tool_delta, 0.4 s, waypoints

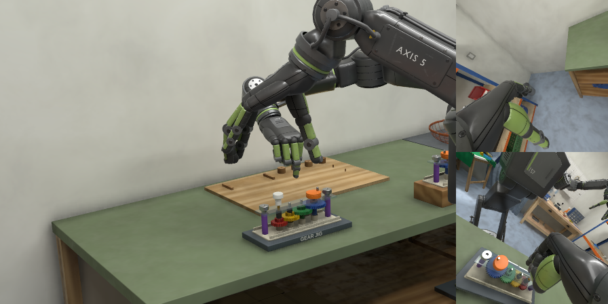R 124 520 1677, 9 98 -19, 44 -21 -87, 0, tips 21 44 80, 18 46 124, 6 43 75, -10 40 67, -22 39 60. L 50 292 1042, 0 100 0, 94 0 -34, 96, tips 15 12 123, 21 -106 124, 4 -106 125, -13 -107 122, -28 -104 102. Base. Camera 1517, -2 26 96, 100 6 0

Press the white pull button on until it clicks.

R448503514500500500500t500500501i500502500m500500500r500500500l500500500 L499499501500500500500 B500500500
